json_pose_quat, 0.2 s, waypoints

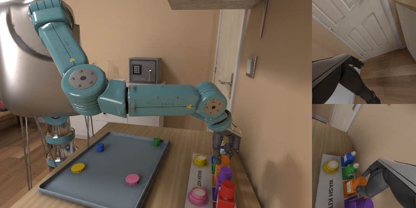R 486 -550 114, -1 -1 -100, 99 11 -1, 13, tips 15 27 124, 16 66 125, 7 43 71. L 335 368 43, 0 0 -100, -100 0 0, 96, tips 15 12 123, 21 -106 124, 4 -106 125. Base. Camera 111 -915 419, 37 89 -28, 93 -38 2
{"right": {"position": [0.486, -0.550, 0.114], "rotation": [0.002, -0.667, -0.745, 0.006], "gripper": 0.013, "thumb": [0.015, 0.027, 0.124], "index": [0.016, 0.066, 0.125], "middle": [0.007, 0.043, 0.071]}, "left": {"position": [0.335, 0.368, 0.043], "rotation": [0.000, -0.707, 0.707, 0.000], "gripper": 0.096, "thumb": [0.015, 0.012, 0.123], "index": [0.021, -0.106, 0.124], "middle": [0.004, -0.106, 0.125]}, "base": [0.000, 0.000, 0.000]}

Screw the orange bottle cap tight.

{"right": {"position": [0.487, -0.549, 0.114], "rotation": [0.001, -0.812, -0.584, 0.000], "gripper": 0.000, "thumb": [0.017, 0.044, 0.119], "index": [0.018, 0.050, 0.120], "middle": [0.007, 0.043, 0.069]}, "left": {"position": [0.336, 0.368, 0.044]}}
